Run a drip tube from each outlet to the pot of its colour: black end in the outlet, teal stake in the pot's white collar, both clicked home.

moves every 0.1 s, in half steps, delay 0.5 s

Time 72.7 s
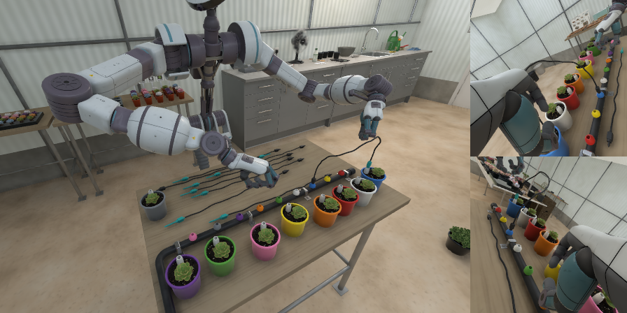C532 R519629400528596495591472471011t524536633i526580635m509554593e374543413 L629608447486595473537530588010t524463634i526420635m509446593e615596584

R447516474472476513500 L427562474491524471500
R458520479472476513500 L428566470491526471500
R466522479471476511500 L432566469491526471500
R475530486473476511500 L439566474491526471500
R480534489473478511500 L450566478491524471500
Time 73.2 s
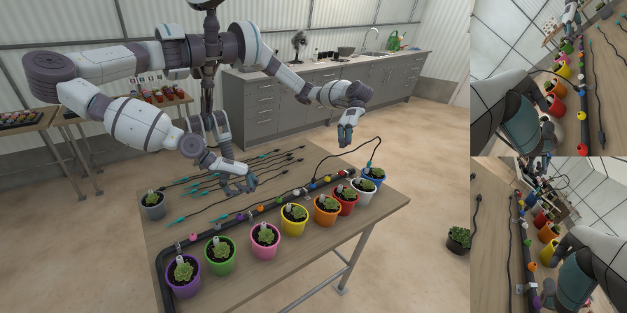C532 R500630393522595476597477497011t524536633i526580635m509554593e365529416 L611616444504594466562524574010t524463634i526420635m509446593e611600586

R489546498475480510500 L467566487492522475500
R496556501477482510500 L485568496493518481500
R501556504485488507500 L498560502496512487500
R502544502 L500548502
R500526500498498500500 L500526500
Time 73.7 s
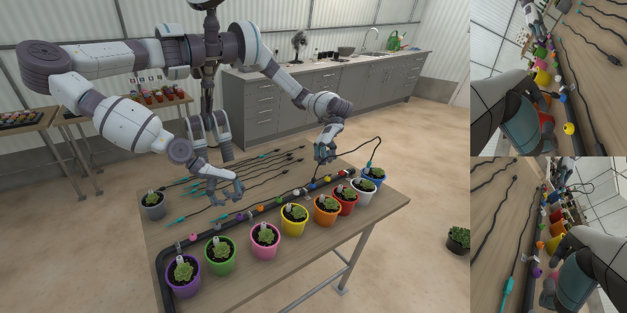C532 R490635387520588458597489522011t524536633i526580635m509554593e363524418 L594632437519588457582510557010t524463634i526420635m509446593e606607582

L500510500
hold
hold
hold
R500522502 L502522502
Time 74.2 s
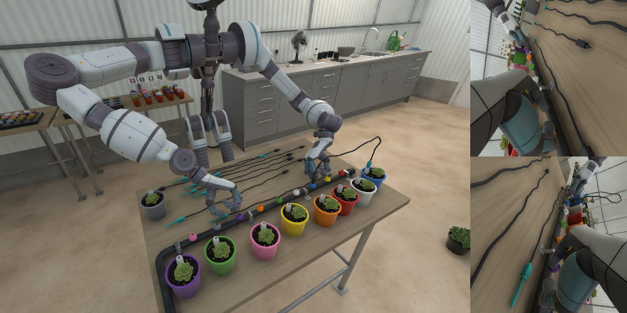C532 R489647386520582447594500535011t524536633i526580635m509554593e365533417 L590647435526582449589500545010t524463634i526420635m509446593e603611583

R501542504500502500500 L502542502
R499548506 L500546502
R500528500 L500530500498500500500
R500512500 L500514500
R500506502
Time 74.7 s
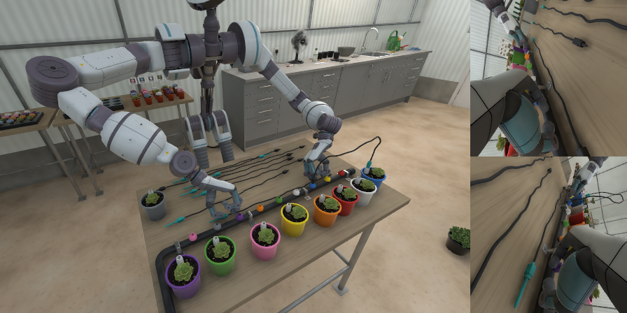C532 R488649386520582447593500536011t524536633i526580635m509554593e365534417 L590648435526582449589500545010t524463634i526420635m509446593e602611583

L500504502
Ri500500501
Li500499501
R495504507 L497504507
R489502518 L489504520
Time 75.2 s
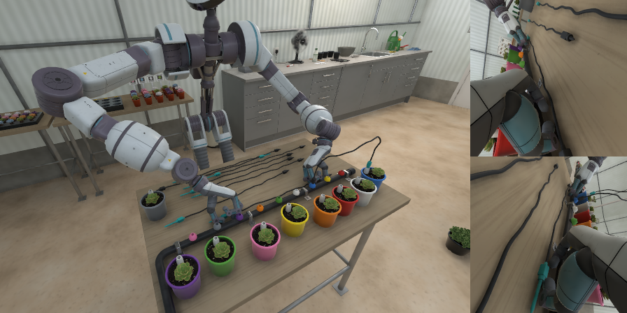C532 R488656386520582446594500535011t524536633i526580635m509554593e365542417 L591656435526582449589501545010t524463634i526421635m509446593e600613584

R481500534500498500500 L482502536
R475500547 L474502551
R472500551 L471502556e495492554
R473502547 L472502553
R482490536500506500500 L478492536502496498500
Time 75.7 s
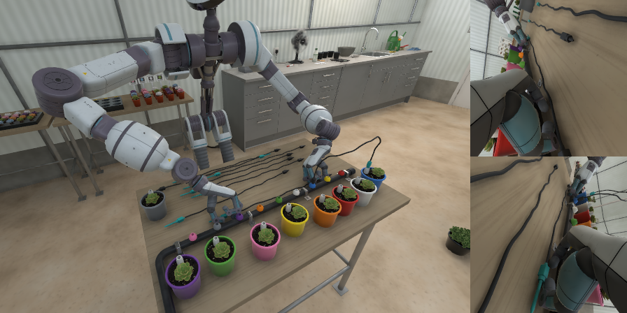C532 R488656387520582446594500535011t524536633i526580635m509554593e365542417 L590656436526582448589501546010t524463634i526420635m509446593e600613584

R493470517498516502500e480498514 L489472518502484498500
R501460506496526503500e487500508 L498460502499472496500
R506466501496534501500 L502468500499464496500
R505486503496538503500 L504482499499460494500
R504492499494540503500 L510488498497458494500e433558497
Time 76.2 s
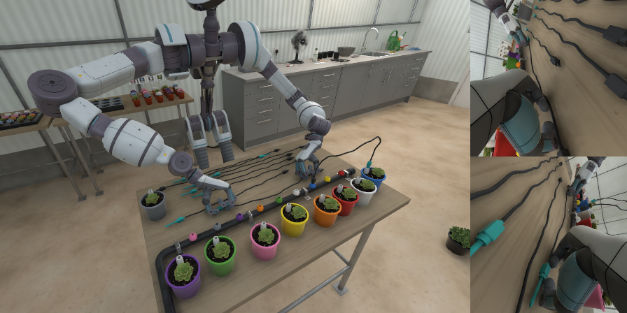C532 R482656398521582446593500536011t524536633i526580636m509554593e357544423 L584656448526582449589500546010t524464634i526420636m509446593e600611595

R504498499494540503500 L514492498497458494500
R504502501494540501500 L518498499499458494500
R504500501492540501500 L518496501499458492500
R502500502492540503500e544532482 L518498501499458492500
R500500502494540503500 L519496503499458494500
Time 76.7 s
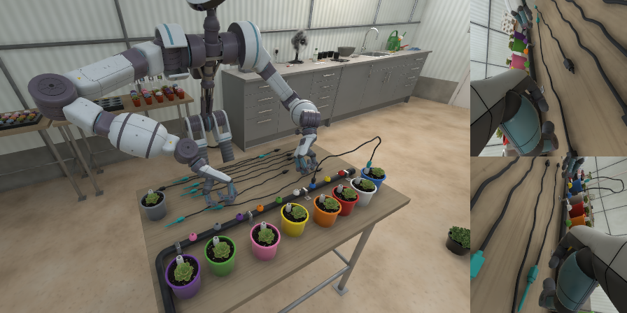C532 R482649399504581441599502510011t524536633i526580636m509554593e354547425 L585649449541581458574498568010t524464634i526420636m509446593e594616599

R502498502494540503500 L519496503499458494500
R501502504494540503500 L517498507499458494500
R500500502494540503500e558532480 L518498509499458492500
R500498500494540503500 L518498513499458492500
R500498500493540505500 L519500515499458492500
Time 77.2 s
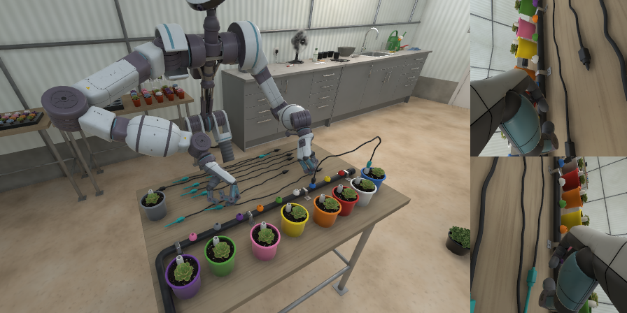C532 R482648399482578440597503475011t524536633i526580636m509554593e361556422 L590648450557578474545497589010t524464634i526420636m509446593e576630596

R498500500495540505500 L519498517501458494500
R496500499495540505500 L519500519501458494500
R493498497494540503500e554528493 L519500519499458494500
R495498497494540503500 L517504519499458492500
R497500496494538503500 L514504514501458494500e479508461
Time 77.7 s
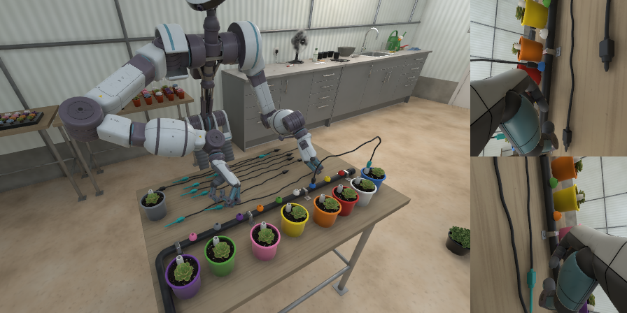C532 R480647399461575447582502443011t524536633i526580636m509554593e374564418 L595647453566575496510497599010t524464634i526420636m509446593e558640588

R500506498495538505500 L509508505501458494500e503502459
R500508498495530505500 L506506499501468494500e515498467
hold
L498502500500496500500
R498498502500500500500
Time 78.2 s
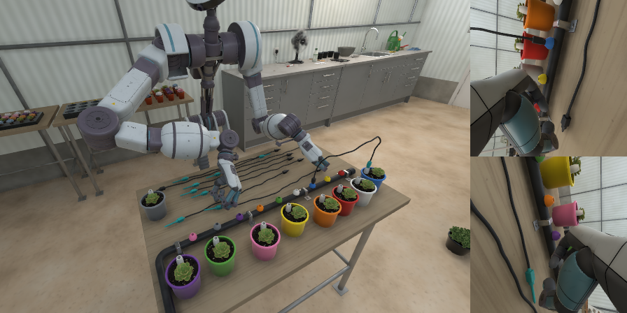C532 R478647399444573461558501418011t524536633i526580636m509554593e386572416 L600647459566573519474499596010t524464634i526420636m509446593e542646579

L500498500500500500500
hold
R502502498
R501502496
R501502496 L502500500
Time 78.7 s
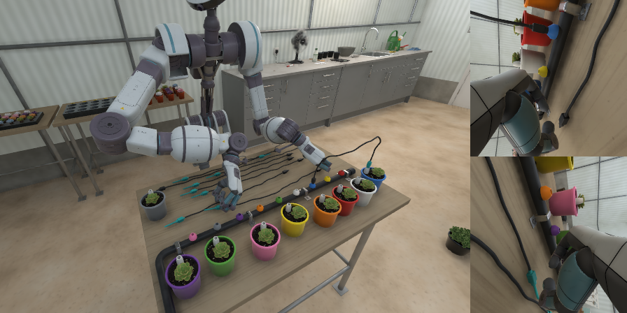C532 R478648399436571469543500410011t524536633i526580636m509554593e394577416 L601648460563571531457500590010t524464634i526420636m509446593e543646573

R500502498
hold
hold
hold
R496500513500502500500t500497500i499503500 L493500505500496500500
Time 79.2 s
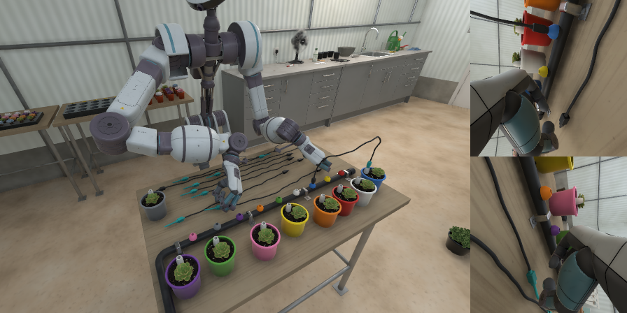C532 R478648399436571469543500410011t524536633i526580636m509554593e394577416 L601648460563571531457499590010t524464634i526420636m509446593e543646573

R494498525500504500500 L487500508500492498500
R496500523 L489500508500492498500
L496500503500496500500
hold
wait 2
Ri500500499
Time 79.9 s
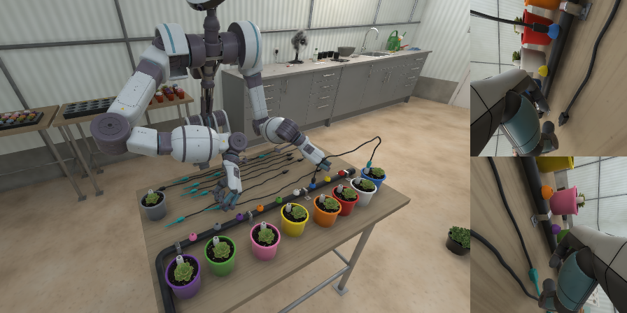C532 R477648401436571470542500409014t524534633i526583636m509554593e394578416 L600648461563571532454500589010t524464634i526420636m509446593e541646572

R500498500
R498498502 L498500502
R498498502 L496500503
R498498502
hold
hold
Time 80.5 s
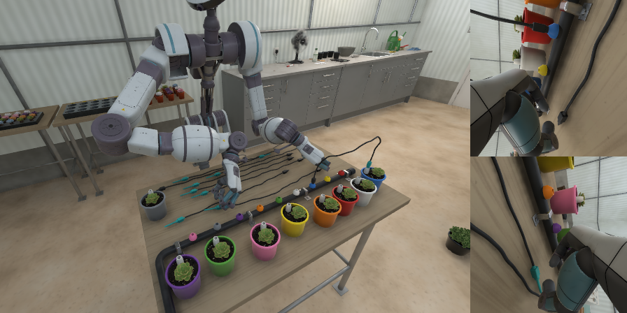C532 R477648402436571470542500409015t524533633i525583635m509554593e394578416 L600648461562571533453500588010t524464634i526420636m509446593e541646572

hold
R502524498e508506501 L502522500
R502546498500502500500e511516504 L504542499500502500500
R502548498e511520506 L502548500
R502530500e505514505 L502530500
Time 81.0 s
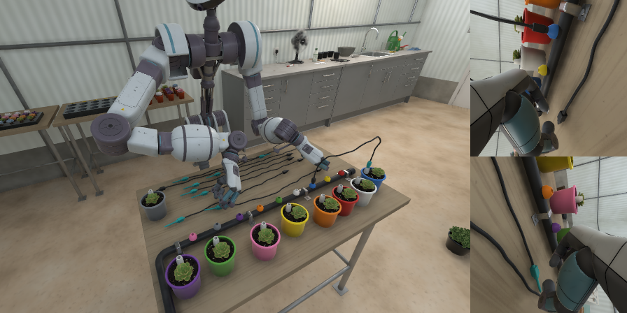C532 R477647403436571470542500409015t524533633i526583635m509554593e394578416 L599648461562571533453500588010t524464634i526420636m509446593e540646572

R500516500e503506504 L500516500
Li500500499
Ri500500501
Rt501500500
Li500501500
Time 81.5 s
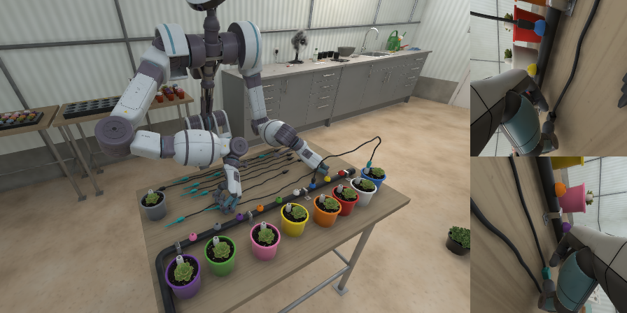C532 R477655402435571471541500409015t524533633i526583635m509554593e395581417 L600655461563571533454500589010t524464634i526420636m509446593e540646574

R498502500t500503500i500497500 Lt500497500i500503501
R498502500500500498500t501505500i501495500 L498502500500500502500t500496500i500504501
L498500500501500504500t500496500i500505500
R500500498502500498500i501495500 L500502500499500504500t500497500i501506500
Rt500502500i500496500 Li501506500
Ri500496500 L500502500502500500500t500498500i501505500
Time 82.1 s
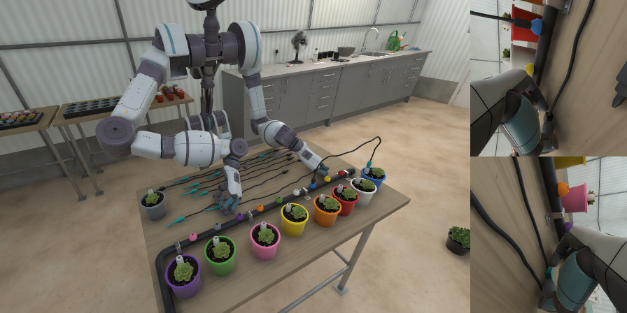C532 R477656402436571471541499409015t524533633i526583635m509554593e396581417 L600656461563571533454500589010t524463634i526419635m509446593e540646575

Rt500502500i500496500 Lt500497500i501505500
Rt500503500i500496500 L500504500500500500500t500500499i500501500
Rt500504500i500496500 L500504502t501498498i501504498m500500498
Rt500504500i500496500 Lt501494496i501507496m500501496
Rt501500500i500499500 Lt501491496i502510495
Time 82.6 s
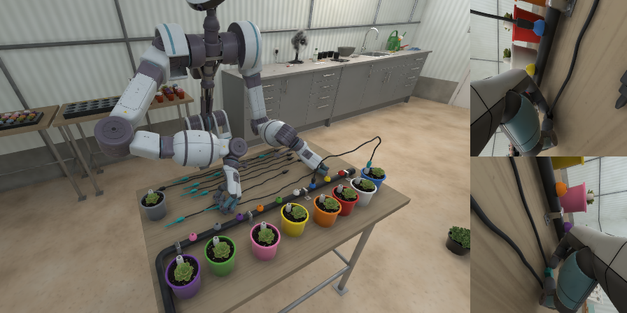C532 R477655402437572471541499409007t524538633i526577635m509554593e394581417 L600655461561572532454500589003t524459634i527425636m509446593e539646575

R498502500t501503498i501496498m500500498 Lm500500496
Rt501507496i501493496m500499496 Lt501491497m500500496
R500500500t502513494i503488494 L500498500t501488495i502512494m500500496
R500484500t503520490i504482490m500500496 L500476500500500502500t503480490i504519489m500500496
R500462500502500498500t503517492i503485492m500500496 L502450500499502504500t504475486i505524485m500500496
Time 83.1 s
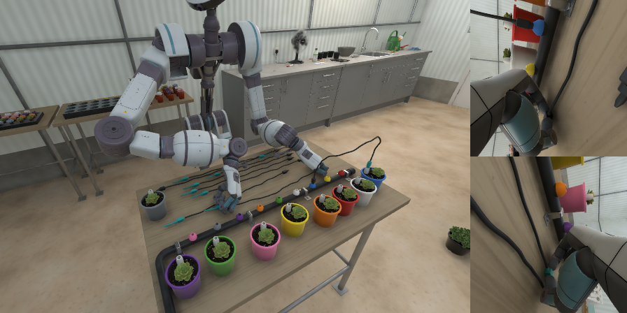C532 R477655402437572471541499409002t523541634i527573635m509554593e394581417 L600655461561572532454500589000t524457632i527428635m509446590e539646575

R500438500503500493500t503513494i502489494m500500496 L504418499496502513500t504477487i505522486m500500496e521496470
R500424500506500489500t503512495i501490495m500500496e472462491 L501408506494504523500t504479489i505521487m500500496e524496461
R502420498509500482500m500500496e462458492 L492416515489506532500t505477487i505523485m500499497e528494473
R510424498512500476500t503513494i500488494m500500496e455460497 L483440529488506538500t505474485i506525483e528494495
R522432500514500473500t503515492i501486492m500500497e464470500 L473460547488506538500m500498499e524494520
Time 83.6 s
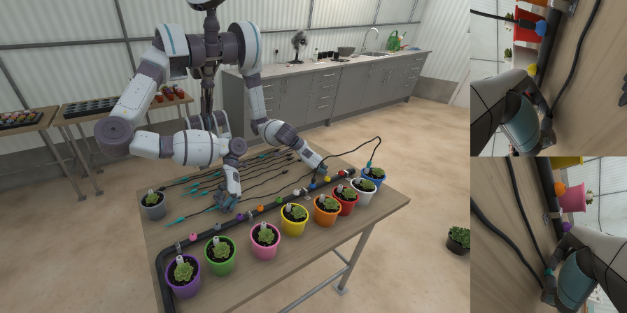C532 R477654402437572471541499409000t523542633i527571634m509554588e394581417 L600653461561572532454500589000t524456633i527428635m509446584e539647575

R538434498515500471500t504518490i502483490m500501498e477474498 L465466557489506540500e502498526
R551440500515500471500t503515492i501486491m500501498e489482496 L461454559490506538500
R559442498515500469500t503513494i501488493m500501498e497484494 L467428554490506534500
R562448496515498471500t503512495i502489494m500501498 L476404540492504528500
R561454490513498471500t504513494i503488493m500501499 L486394525495504521500e558484437
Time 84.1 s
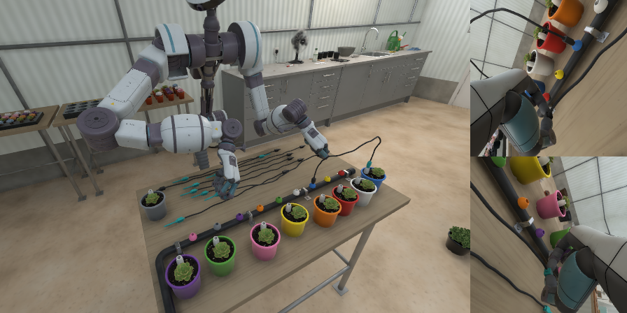C532 R479636402449582476541499409000t523543633i529571635m509554581e386572416 L597635465543587523459496591000t523456633i527428636m509445579e545645570

R549466490510500478500t504516492i503485491 L494410511498502512500e595468462
R533480492508500485500t504518490i503483489m500500501 L501438504e625454509
R526486496506500489500 L503456504e640440539
R523486494506500487500t504514493i503487492m500500499 L503458504501500504500e634434538
R523488494506500487500t503511495i501489494 L501458504499500506500e614436529
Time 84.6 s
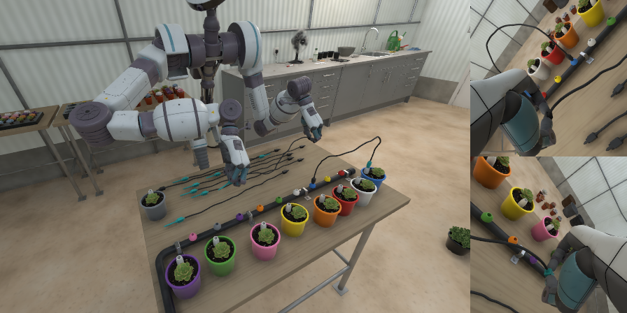C532 R494621402471595487542500409000t522542633i527571635m509556578e384568415 L588618477519597513465494594000t523456633i527428636m509444579e546645570

R527488491506500487500 L502448500499500506500e615426519
R540480485509500482500m500500501 L503426495499500506500e631400508
R552476481510500476500 L508412488498500511500e632384498
R559476478514498473500t503512494i501488493 L515420469493502519500e601400487
R561480476513498471500t503515492i501485491 L522442448491506530500e569426488
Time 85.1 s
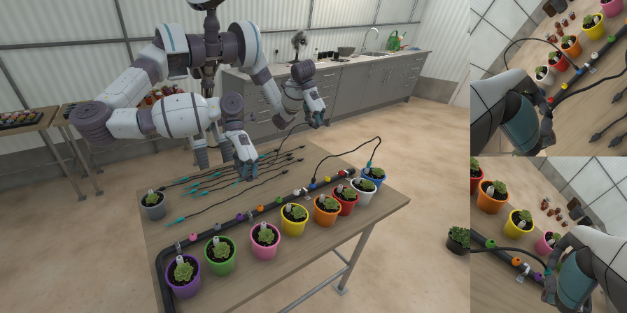C532 R502616400484599493542501409000t523543633i531571635m509556578e385567414 L588603478515598513466493594000t523456633i527428636m509444579e575633570

R560482470515500469500t504518491i502483490 L523494429488506537500e541452515
R558486470515500469500t504520489i503481488 L525544421488506538500e523470541
R554490471515500469500t506523487i505478485 L524582423488506538500e492510538
R550492473513500467500t506525485i505476483 L522592427486506535500
R544500472515500467500i505476483 L519600430485504533500
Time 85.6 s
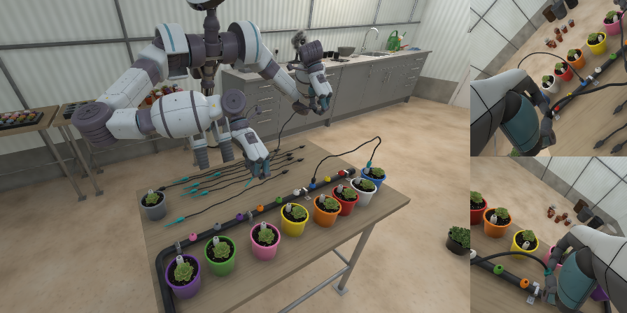C532 R515611396502600502543501410000t522543633i529571635m509556578e387567414 L589585474507599510468493595000t523456633i527428636m509444579e605610571

R538504471515500469500 L519602432487504531500
R534508472515500469500 L519604432489504530500
R532512474513500469500 L519604434487504533500
R530516475513500467500 L518604436488504535500e444552469
R524518476515500469500 L516600440486506535500
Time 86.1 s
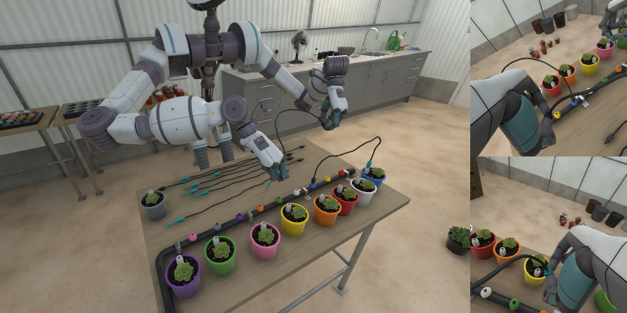C532 R530608390527595514544501410000t521543633i528571635m509556578e389571415 L593599455477597502477492597000t523456633i527428636m509444579e608606574

R515524481515500471500e487528518 L513584455486506537500
R508532487512500474500e485526519 L511566472488506535500
R501534496507500481500 L508552488491504528500
R500530500504500489500 L503542495493502519500
Rt505522488i504479486m500500499 L500526500t506475485
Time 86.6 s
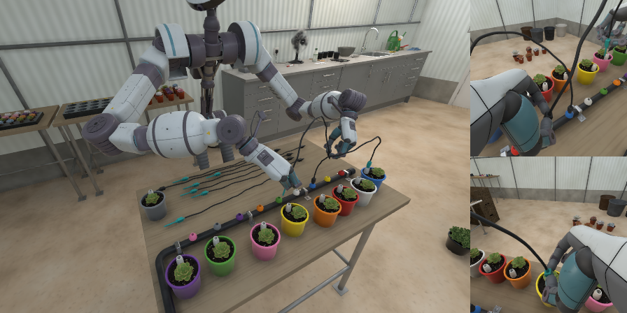C532 R539609383551582525545500411000t521543633i528571635m509556578e388579418 L596623439450586496483495598000t523456633i527428636m509444579e596619570

R500508500t504518490i503482488m500501498
Rt504514493i503485491m500501497 Lt506478488i505523485m500500499
Rt503511495i502488493m500500499 Lt505481491i504519488m500499497
Ri499490494m500500501 Lt504485493i503516491
Lt504489495i502513493
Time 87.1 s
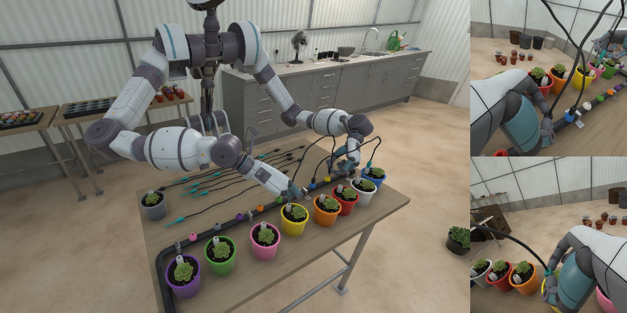C532 R541616381563571532545500411000t521543633i528571635m509556578e386584422 L597637433430571492489500599000t523456633i527428636m509444579e587626563

Lm500500501
hold
hold
Ri501489493m500499501
hold
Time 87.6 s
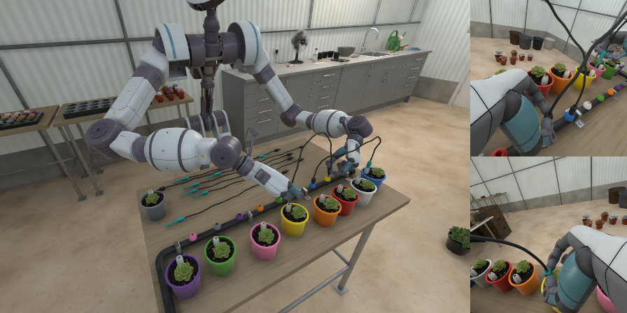C532 R541616381563571532545500411001t522543633i529571635m509557577e385585422 L597637433430571492488500599001t524457633i527428636m509443576e587626563

Lm500501501
hold
hold
hold
hold
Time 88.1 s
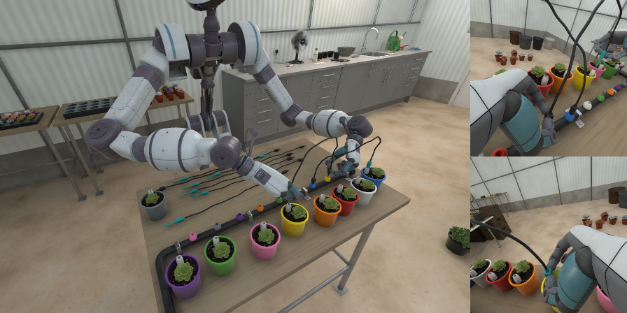C532 R541616381563571532545500411000t522543633i528571635m509556578e385585422 L597637433430571492488500599001t525457633i527428636m509443577e587626563

L500500500498500502500
R500504498507502495500 L503506504494500503500
R499508496514502489500 L505510505491500506500
R499512496512500490500 L503510504
R502510498
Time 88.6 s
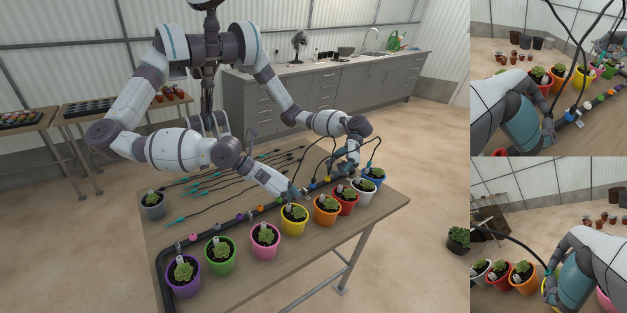C532 R541616381563571532545500411000t521543633i527571635m509556578e385585422 L597637433430571492488500599000t525457633i527428636m509444578e587626563

R502510500 L498502500
R500512500 L498504500
R500512500 L500506500
R500512500 L500506500
R500512500 L500506500
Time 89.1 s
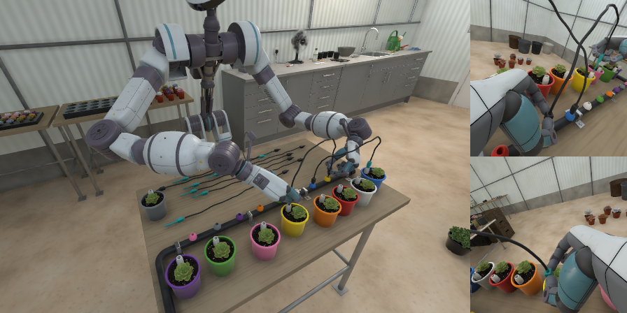C532 R541618381567565536545503411000t521543633i527571635m509556578e385586423 L598639434428568489488504599000t525457633i527428636m509444578e585627564

R500512500 L500506500
R500512500 L500508500
R500512500 L500508500t501485493i503515491
R500506500 L498508500t502482491i504517489
R500502500 Lt502480490i504519488
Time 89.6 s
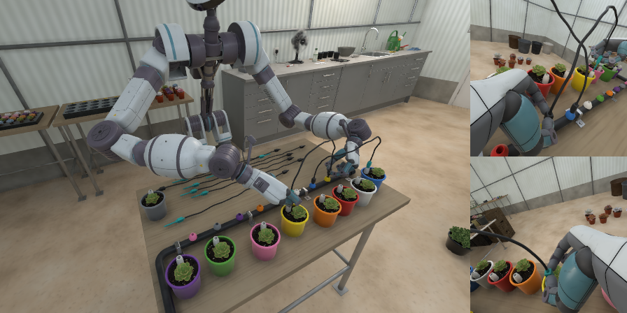C532 R541621381567565536545503411000t521543633i527571635m509556578e385587424 L598640434428568489488504599000t525457633i527428636m509444578e585628564

Rt502511495i502488493 Lt502477488i505522486
Lt502475486i505524484
Lt503474485i506525483
hold
hold
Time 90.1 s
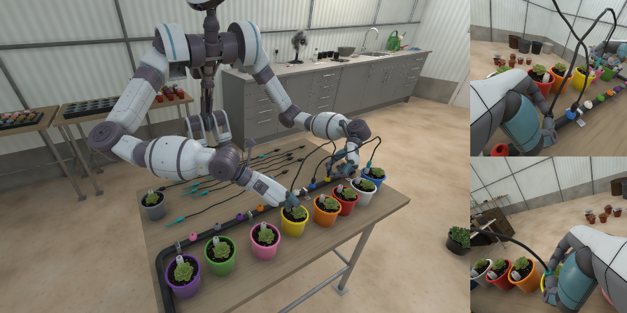C532 R541623381567565536545503411000t521543633i527571635m509556578e385588425 L598640434428568489488504599000t526457633i527428635m509444578e584628564

hold
R502506500 L500508500
R502514498 L498512498
R502520498t503512495i503487492 L498516498
R502522498t503515493i503484490 L496518499
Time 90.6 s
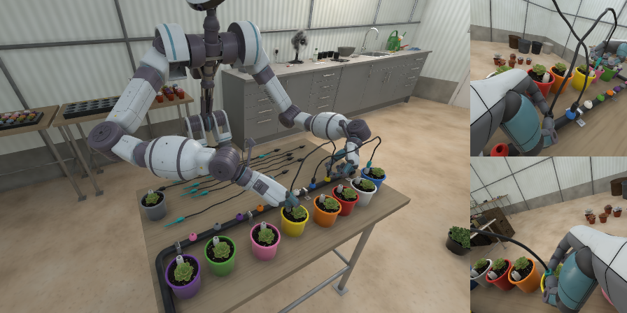C532 R541623381567565536545503411001t521542633i527571635m509556578e385589425 L598640434428568489488504599000t526457633i527428635m509444578e584628564

R500522500t503517492i503482489 L496518499
R502526500t503520490i502481488 L496522499
R504530499t503523488i500480487e502506502 L496526499
R504534499t505525486i503477484 L494530499t502473484
R504532499i505476483 L494530499
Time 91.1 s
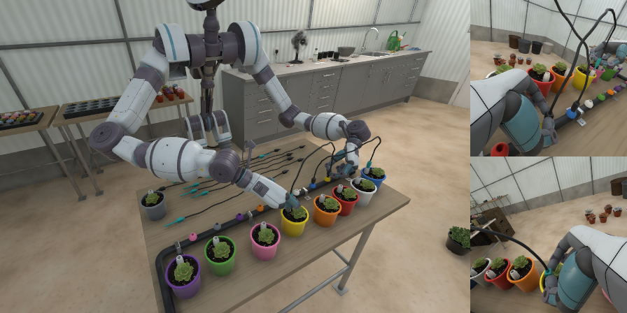C532 R541625381567565536545503411000t522542633i528571635m509556578e386589425 L598641434428568489488504599000t526457633i527428635m509444578e584628564

R504528501 L494522499
R504524501
R504522501t507526485i505477484 L496510499
R502516500 L498504498t503475486i505524485
R502512500 L498500498
